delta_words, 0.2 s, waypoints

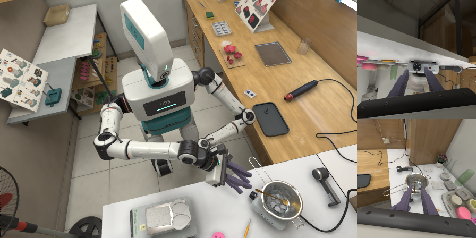R 163 733 248, 77 62 -18, -22 0 -97, 31. L 185 941 293, 67 32 -68, 65 20 73, 52. Base. Camera 990, -10 80 59, 99 12 0

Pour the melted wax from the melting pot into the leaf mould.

R right 0 L left 9 up 4 away 9 tipaway 2 tipright 1 B500500500
